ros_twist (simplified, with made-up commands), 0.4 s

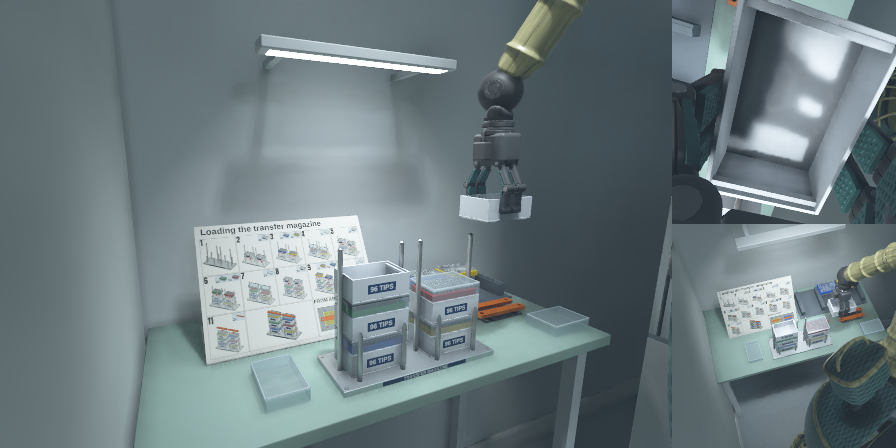R 485 -423 321, 0 -1 -100, -91 41 -1, 81. Base. Camera 216 389 423, 65 -74 -18, -75 -66 0

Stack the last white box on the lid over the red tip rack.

twist: {linear: {x: 0.109, y: 0.186, z: 0.016}, angular: {x: 0.00, y: 0.00, z: 0.00}}
gripper: {position: 0.069}
cmd_vel: {linear: {x: 0.000, y: 0.000}, angular: {z: 0.000}}
